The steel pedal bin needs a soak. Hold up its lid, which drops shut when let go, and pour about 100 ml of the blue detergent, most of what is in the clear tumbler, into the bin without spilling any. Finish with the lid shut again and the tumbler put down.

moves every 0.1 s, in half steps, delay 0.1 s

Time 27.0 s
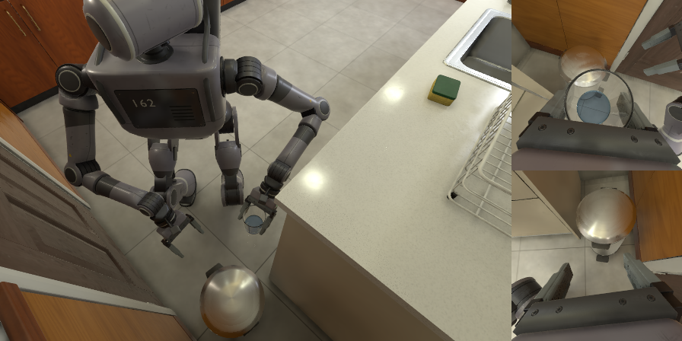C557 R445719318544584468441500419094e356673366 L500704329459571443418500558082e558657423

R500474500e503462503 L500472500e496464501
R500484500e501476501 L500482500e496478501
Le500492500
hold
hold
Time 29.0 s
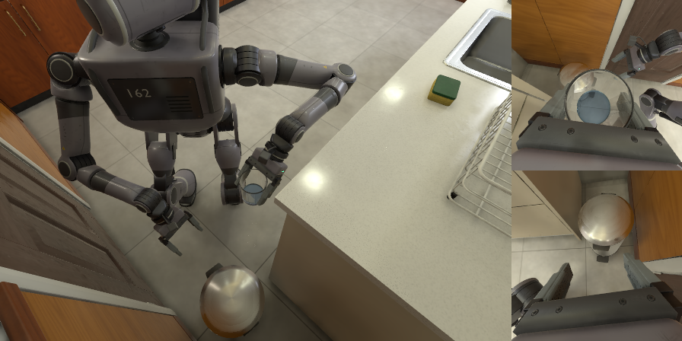C557 R445713318544584468441500419094e356666367 L499657336451571450429500570082e569623421

L525394502499492499500
L531398499500488500500
L540398494499482501500
L550400490499476501500
L562404488500472500500
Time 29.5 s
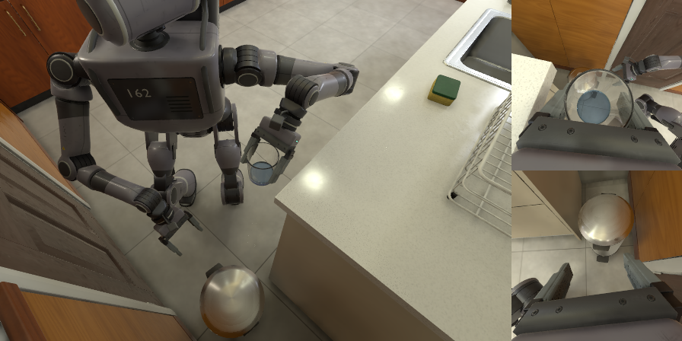C557 R445713318544584468441500419094e356666367 L506626337456571446423500563082e570619418

L573414486500468500500
L582424484497464500500
L589438480497462500500
L592452480500462500500
L595464480500462500500
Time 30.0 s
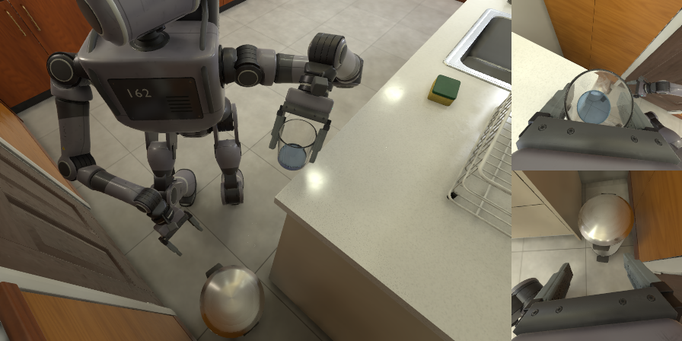C557 R445713318544584468441500419094e356666367 L523605335471571435409500541082e571611416

L595474480499462499500
L598486480499462499500
L598494480499462499500
L599504482500462500500
L599512482500462500500
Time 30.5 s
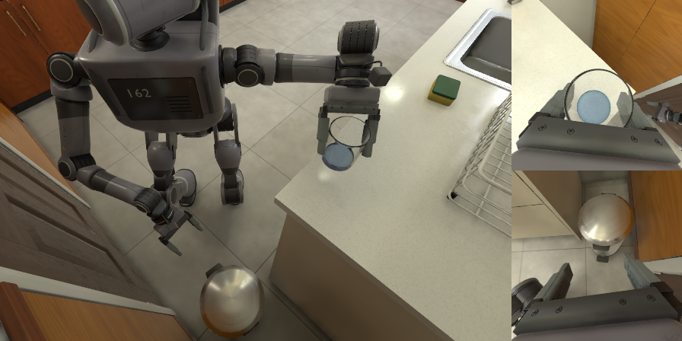C557 R445713318544584468441500419094e356666367 L548598330495571430400501507082e571610416

L599522482499462499500
L595528483499464499500
L583532485500470500500
L569534490500476500500
L552534492499482499500e499510508
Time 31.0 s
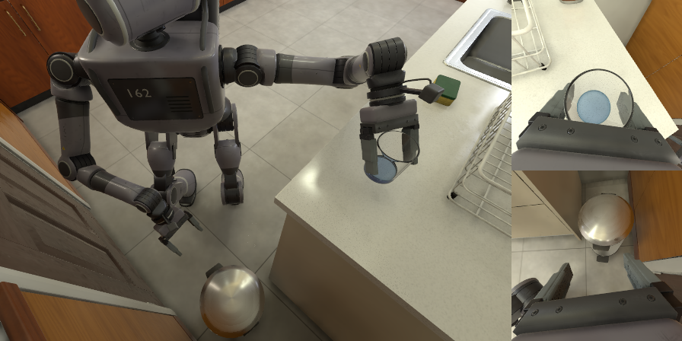C557 R445713318544584468441500419094e356666367 L577604325521571433404500471082e571613416

L539530492499486499500e499508511
L526524496500490500500e499510501
L517522498500494500500e499514501
L507520499
L503516500500498500500
